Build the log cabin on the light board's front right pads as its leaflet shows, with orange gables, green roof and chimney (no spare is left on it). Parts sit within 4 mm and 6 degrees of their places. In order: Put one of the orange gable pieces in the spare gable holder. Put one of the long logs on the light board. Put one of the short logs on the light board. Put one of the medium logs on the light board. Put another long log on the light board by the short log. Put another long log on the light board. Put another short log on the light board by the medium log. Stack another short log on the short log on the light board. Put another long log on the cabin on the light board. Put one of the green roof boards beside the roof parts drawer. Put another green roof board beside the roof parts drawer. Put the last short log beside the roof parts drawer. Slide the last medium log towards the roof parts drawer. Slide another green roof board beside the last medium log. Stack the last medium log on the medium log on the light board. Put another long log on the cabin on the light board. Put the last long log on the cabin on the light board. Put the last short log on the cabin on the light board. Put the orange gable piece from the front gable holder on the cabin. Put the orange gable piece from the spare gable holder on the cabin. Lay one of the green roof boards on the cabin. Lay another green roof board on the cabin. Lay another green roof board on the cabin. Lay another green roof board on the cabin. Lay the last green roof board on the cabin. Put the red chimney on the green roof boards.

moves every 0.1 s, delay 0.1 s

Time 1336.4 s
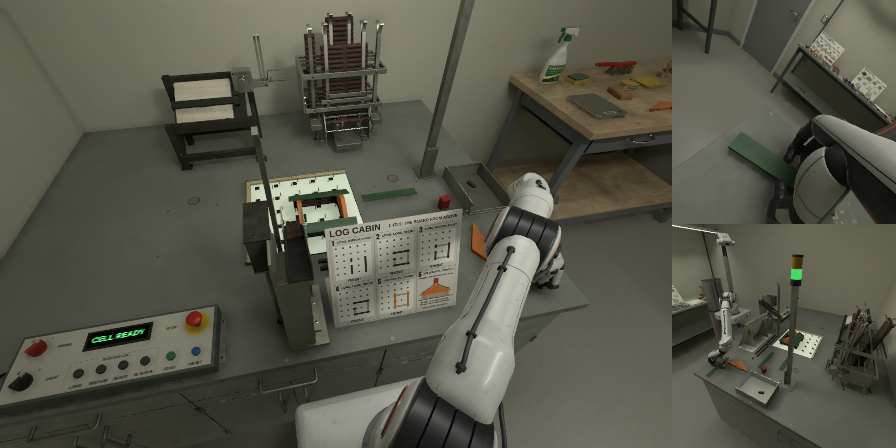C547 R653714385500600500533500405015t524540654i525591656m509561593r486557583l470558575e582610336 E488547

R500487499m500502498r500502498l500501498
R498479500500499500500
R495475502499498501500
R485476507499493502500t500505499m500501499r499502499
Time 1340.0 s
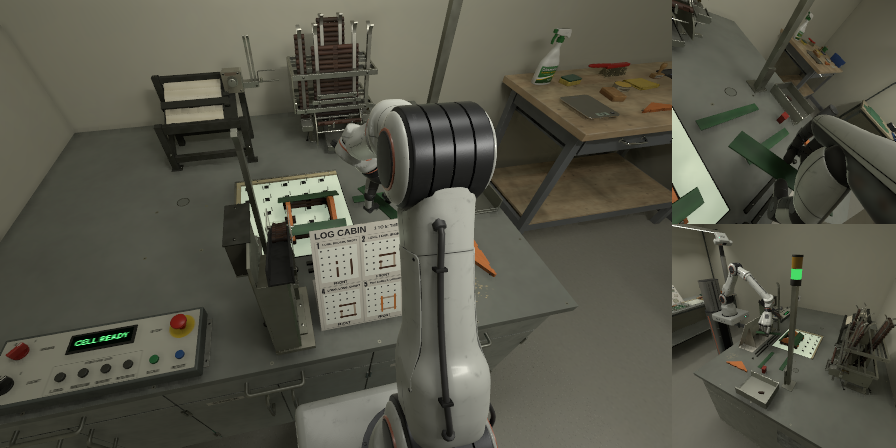C547 R537670420497600493584506554016t524540655i525591656m509564589r485561579l469560573e526551314 E488547

B500439499
B500439499
B499442498
B499448498
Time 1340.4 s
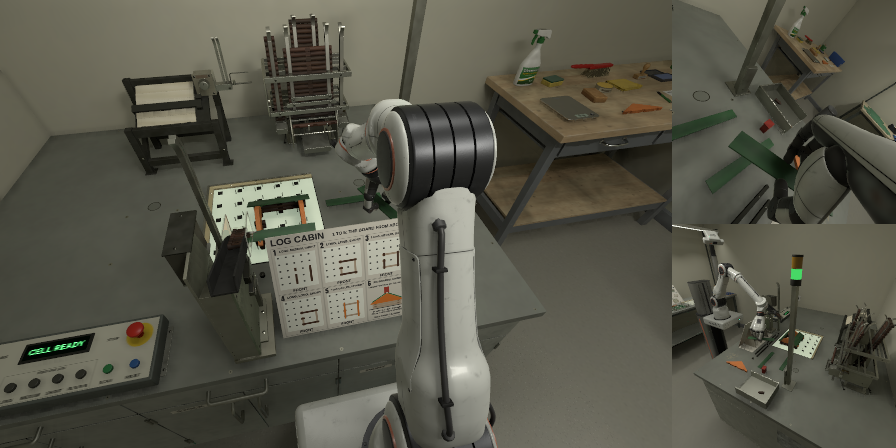C547 R537670420497600493584506554016t524540655i525591656m509564589r485561579l469560573e526551314 E488547

B499455499
B500466500
B500478500
hold
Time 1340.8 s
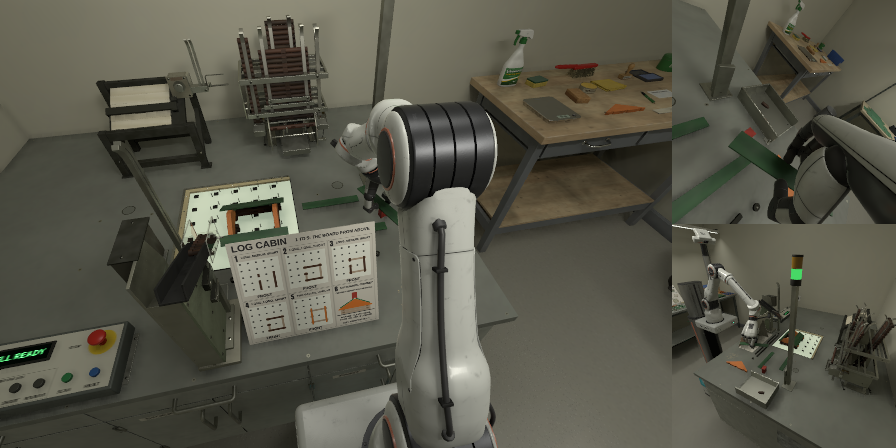C547 R536670420496600493584507554016t524540655i525591656m509564589r485561579l469560573e526551314 E488547

hold
hold
R500499499500500499500
hold
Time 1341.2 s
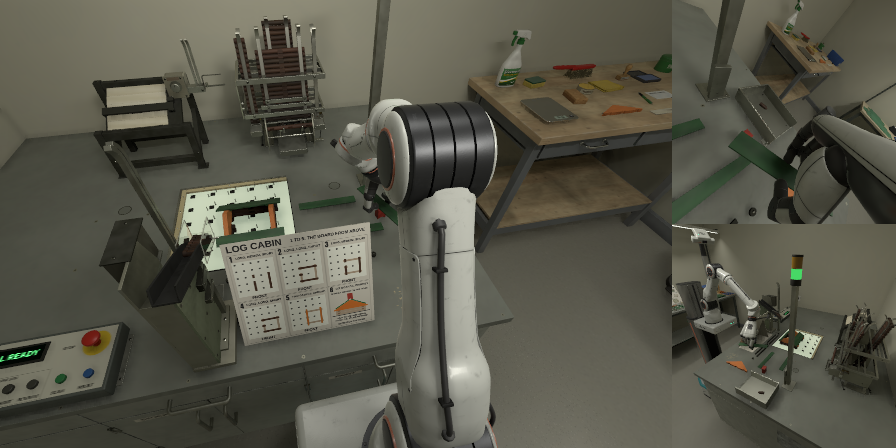C547 R537670420497600493584506554016t524540655i525591656m509564589r485561579l469560573e526551315 E488547

hold
R488501500500496500500
R473503500500492500500
R457505501500487500500
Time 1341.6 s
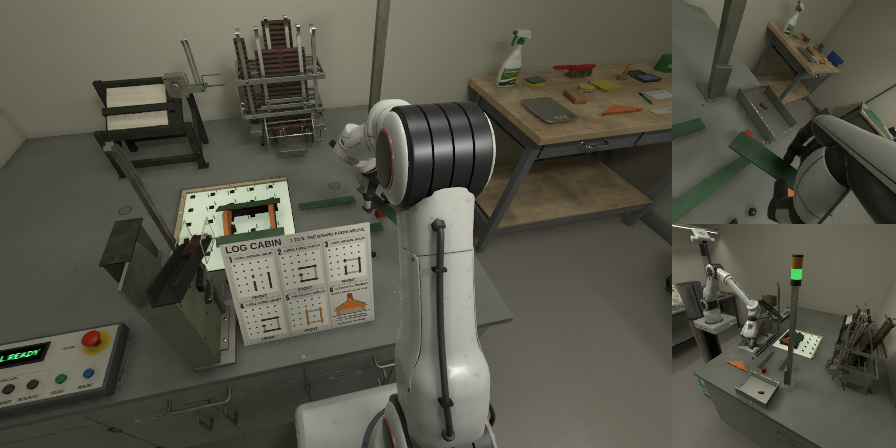C547 R534671420497600493582506556016t524540655i525591656m509564589r485561579l469560573e525551314 E488547

R446506502501483501500
R440507502501481501500
R437508501501480501500
R436507501502480501500
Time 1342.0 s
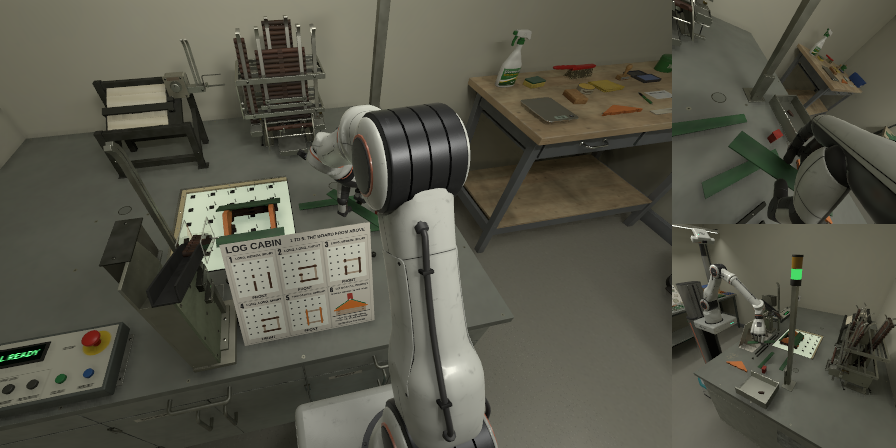C547 R509674421500600493564506577016t524540655i525591656m509564589r485561579l469560573e516552314 E488547

R436507501502479502500
R437507501502479502500
R436508501502479502500
R435507500503479503500
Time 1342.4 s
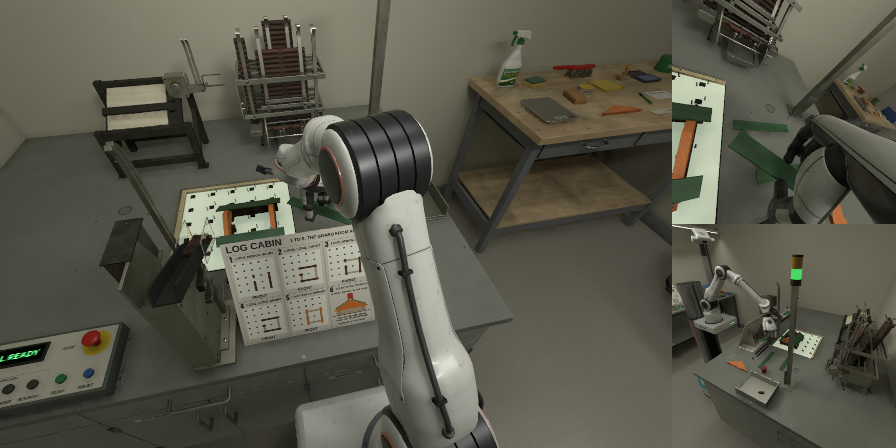C547 R484677422501600494541504591016t524540655i525591656m509564589r485561579l469560573e510554315 E488547

R436507499503480503500
R437507499504480502500
R438507499504480502500
R441507499504480503500
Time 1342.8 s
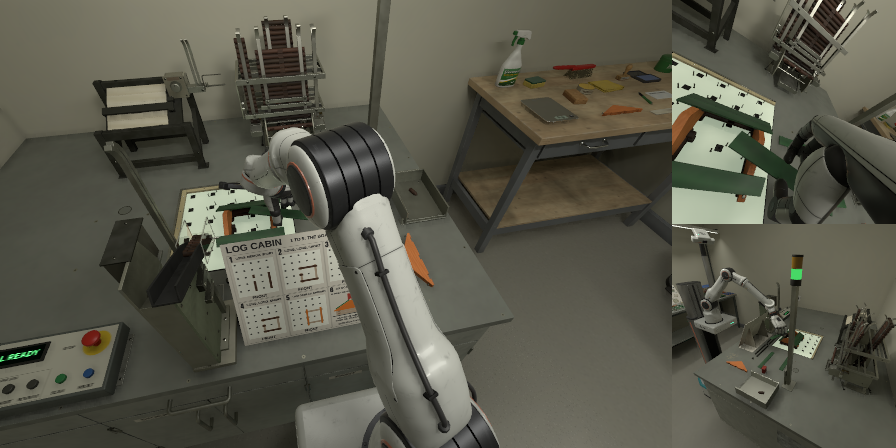C547 R456681422502600499510501599016t524540655i525591656m509564589r485561579l469560573e501559316 E488547

R446506500504482503500
R458505500503486503500
R472503499503491502500
R488500500502495502500
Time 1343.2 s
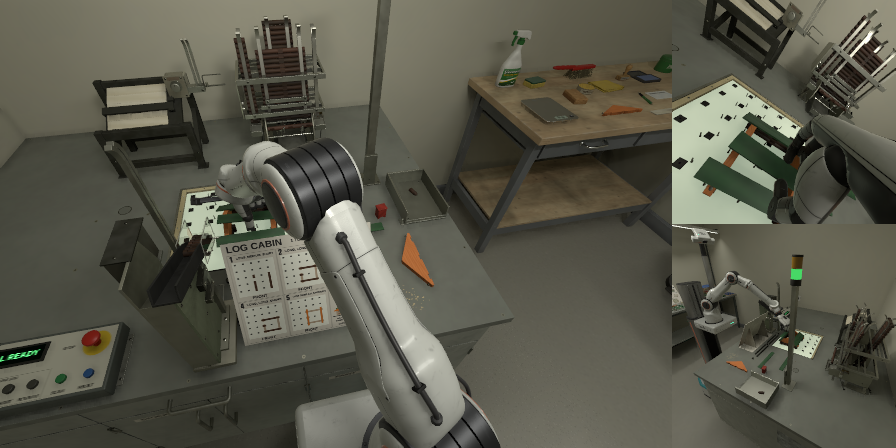C547 R432685422500600503484497599016t524540655i525591656m509564589r485561579l469560573e494565318 E488547

R497498500
hold
hold
hold
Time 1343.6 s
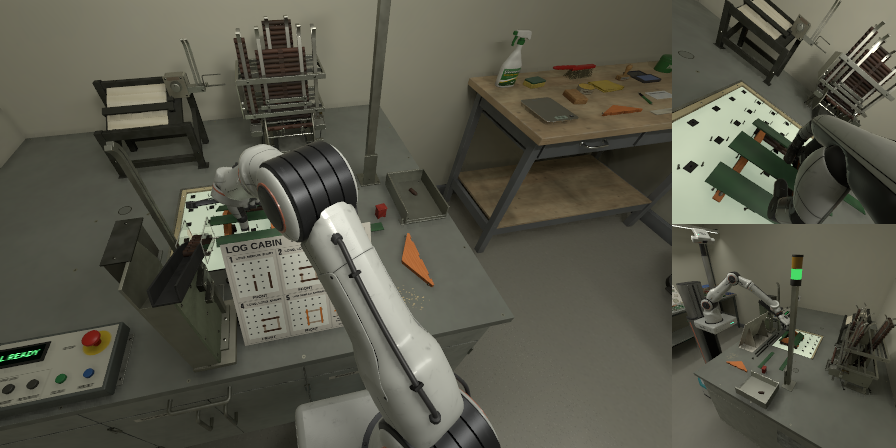C547 R428685422499600505480495598016t524540655i525591656m509564589r485561579l469560573e493566318 E488547

hold
R503498500
hold
hold
R501499500
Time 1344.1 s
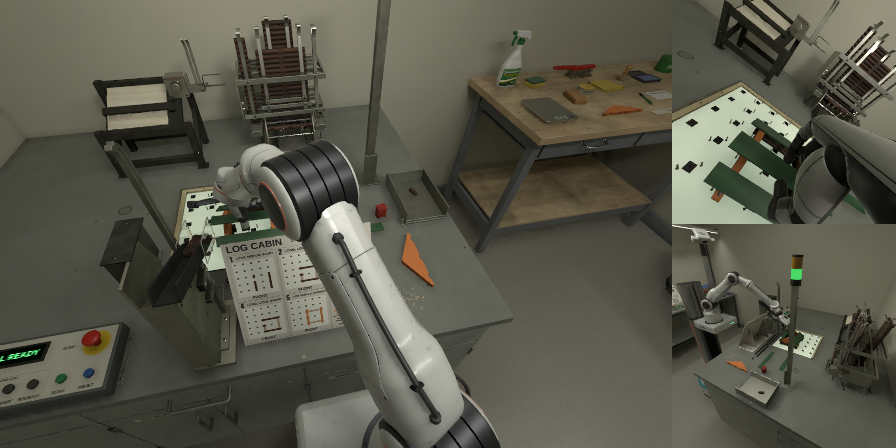C547 R429685423498600505480495598016t524540655i525591656m509564589r485561579l469560573e493566318 E488547

hold
R501500499
R502504498503501499500
R502510496505501498500
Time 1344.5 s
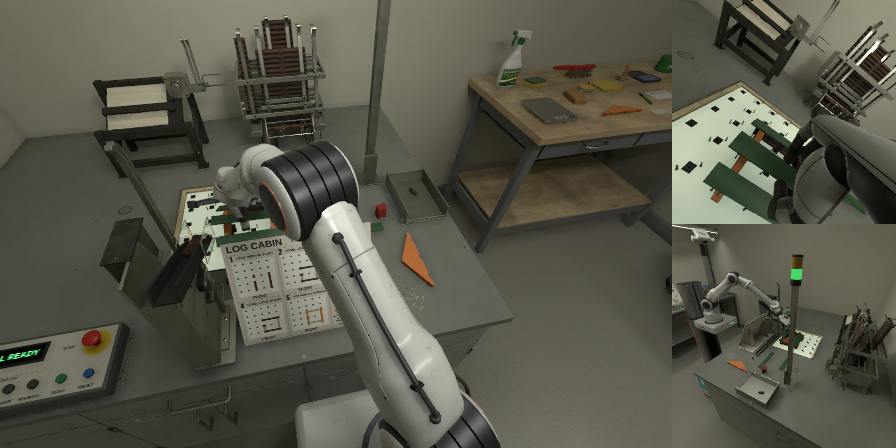C547 R429685423498600505480495598016t524540655i525591656m509564589r485561579l469560573e493566318 E488547

R500514496504501498500
R500515498
R501512500
R502508500t501507498i501495499
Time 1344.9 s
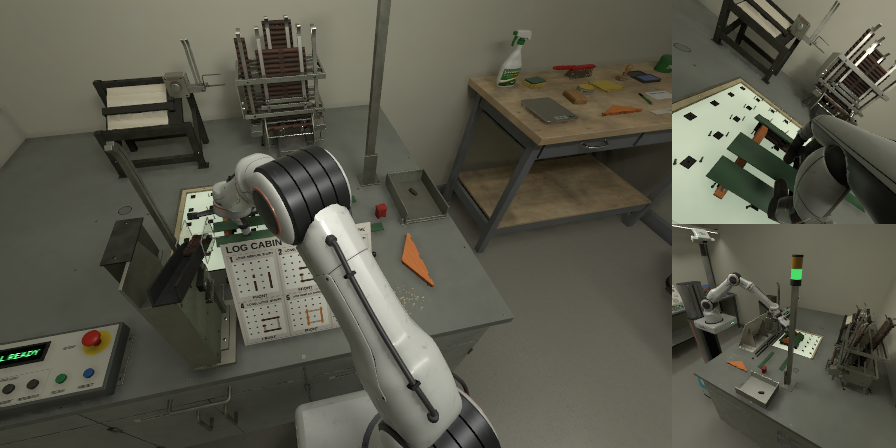C547 R429691422501600510481491598015t524540655i525590656m509564589r485561579l469560573e491568319 E488547

hold
R501500499
hold
hold
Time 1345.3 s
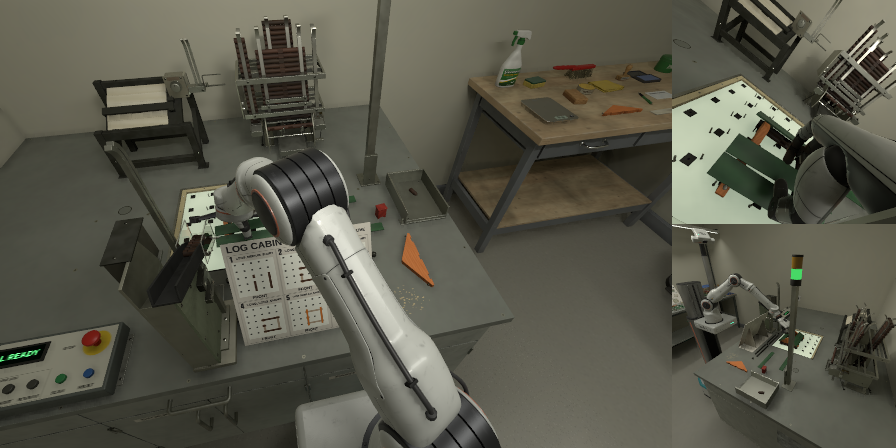C547 R429693422501600510481491598015t524540655i525589656m509564589r485561579l469560573e490569319 E488547

Rt501506498i500496499
Rt500502499i500498499
Rt500499500i500501500
hold
Rt500498500i500502500
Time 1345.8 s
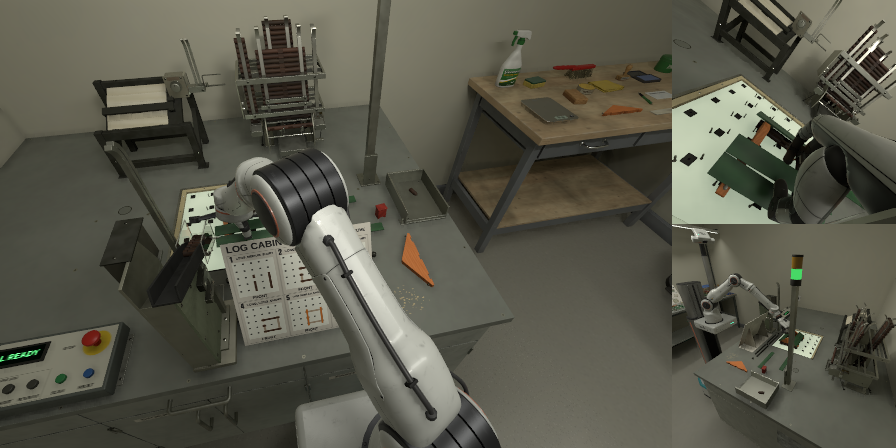C547 R429693422501600510481491598016t524539655i525590656m509564589r485561579l469560573e490569319 E488547

Rt500497500i500503500
Rt499495500i499506500m500500502r500499501l500499501
Rt500495499i499508500m500499508r500500505l501497504
Rm500497510r500498505l502496506
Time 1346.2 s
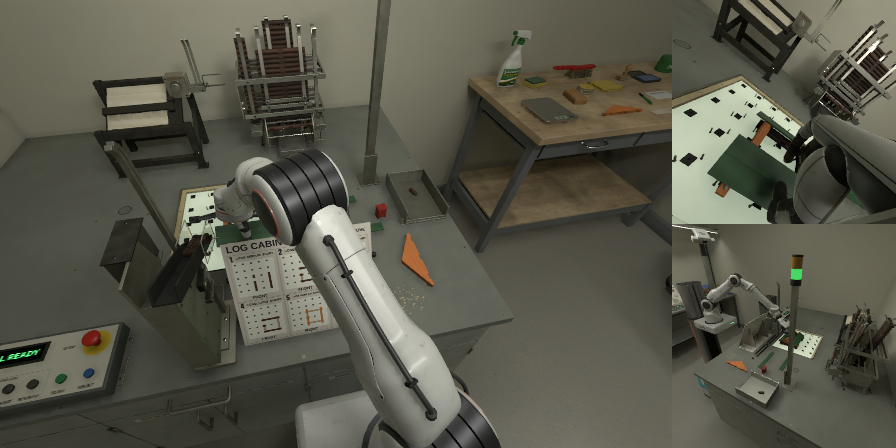C547 R429693422501600510481491598022t524536655i525595656m509564590r485560580l468559573e490569319 E488547

Ri499503500m500498511r500498509l501499506
Rm500500508r500499506l500499503
Rm500501505r500500505l500500502
Rm500501503r500500503l500500502
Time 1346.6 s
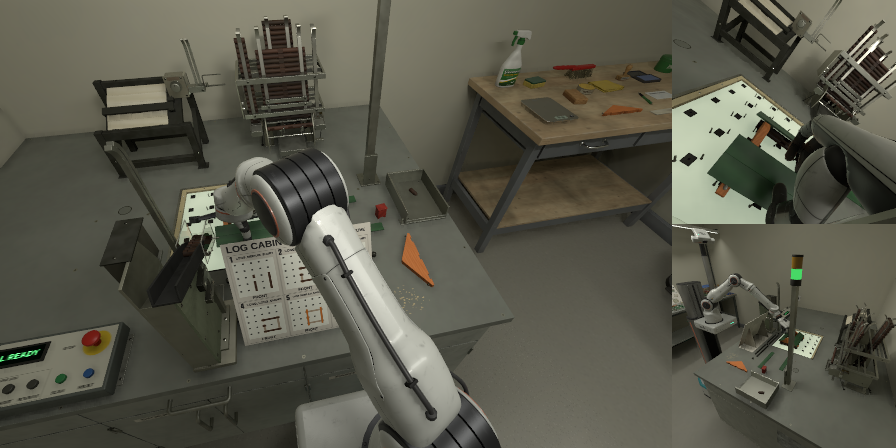C547 R429693422501600510481491598026t524533654i524599656m509562604r486558589l469556580e490569319 E488547

Rt500501500r500500503l501500502
Rl501500502
Rr500499502l501500502
Rl500500502
R501494499r500499501l500500502
R501488499
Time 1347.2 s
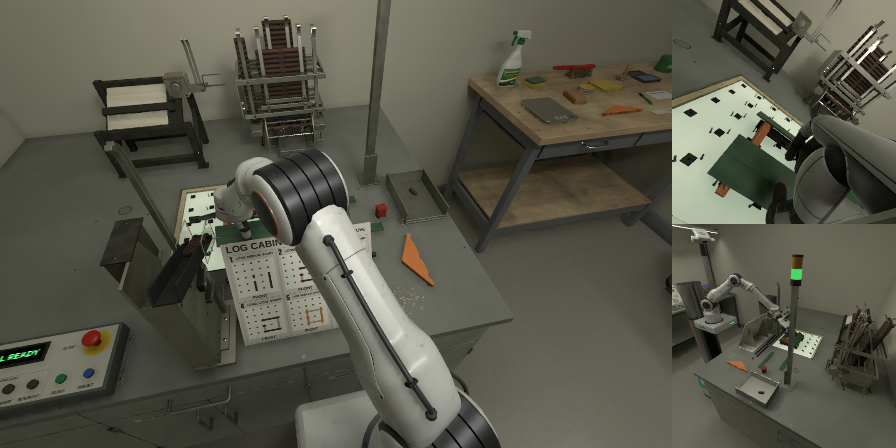C547 R429693422501600510481491598025t524534654i524599656m509562605r486557593l469556583e490569319 E488547

R501490499
R502496499
hold
hold
R501490500
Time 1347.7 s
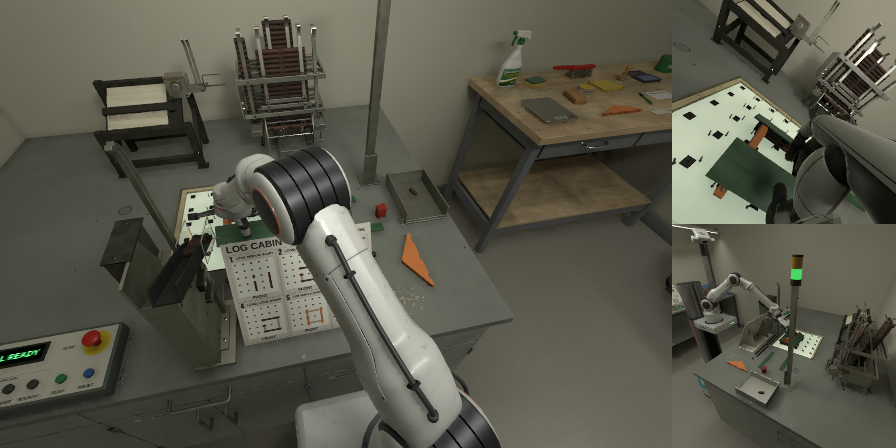C547 R429690422501600510481491598025t524534654i524599656m509562605r486557594l469556584e491568318 E488547

R501481500
R505477500499500500500
R512480500498499500500
R525489503495498502500
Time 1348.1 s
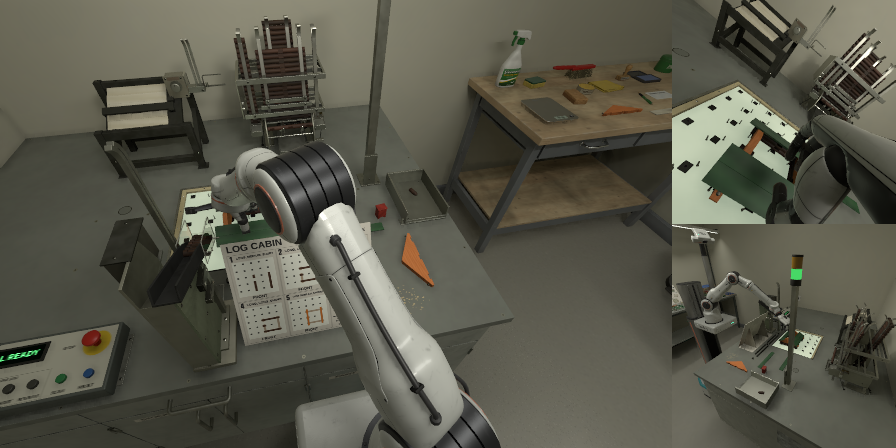C547 R430684422501600509481491598025t524534654i524599656m509562605r486557594l469556584e493565317 E488547

R538498505493498503500
R546503507493498504500
R547503507494498504500
R548504506495498503500
